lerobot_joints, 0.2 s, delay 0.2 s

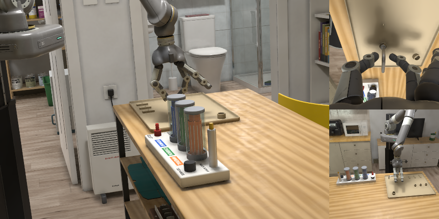R joints -57 53 -37 112 50 38 -57, 512 224 103, 5 2 -100, 90 43 5, 28, tips 0 -27 176, 30 124 157, 0 24 178, -30 124 157. Torso joints 893. Base. Camera 951 -1618 534, -24 94 -25, 97 23 -7
{"j1.pos": -57.4, "j2.pos": 52.5, "j3.pos": -36.9, "j4.pos": 112.5, "j5.pos": 50.2, "j6.pos": 37.9, "j7.pos": -56.5, "grip.pos": 18, "thumb_x.pos": 0.0, "thumb_y.pos": -26.7, "thumb_z.pos": 176.0, "index_x.pos": 30.3, "index_y.pos": 124.3, "index_z.pos": 156.9, "middle_x.pos": 0.0, "middle_y.pos": 24.4, "middle_z.pos": 178.1, "ring_x.pos": -30.3, "ring_y.pos": 124.3, "ring_z.pos": 156.9, "t1.pos": 893.1, "forward.pos": 0.0, "left.pos": 0.0, "turn_left.pos": 0.0}

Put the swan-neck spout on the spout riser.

{"j1.pos": -56.7, "j2.pos": 53.0, "j3.pos": -36.1, "j4.pos": 112.3, "j5.pos": 51.1, "j6.pos": 37.2, "j7.pos": -57.1, "grip.pos": 18, "thumb_x.pos": 0.0, "thumb_y.pos": -26.8, "thumb_z.pos": 175.9, "index_x.pos": 30.3, "index_y.pos": 123.9, "index_z.pos": 157.6, "middle_x.pos": 0.0, "middle_y.pos": 24.1, "middle_z.pos": 178.0, "ring_x.pos": -30.3, "ring_y.pos": 124.3, "ring_z.pos": 156.8, "t1.pos": 892.9, "forward.pos": 0.0, "left.pos": 0.0, "turn_left.pos": 0.0}
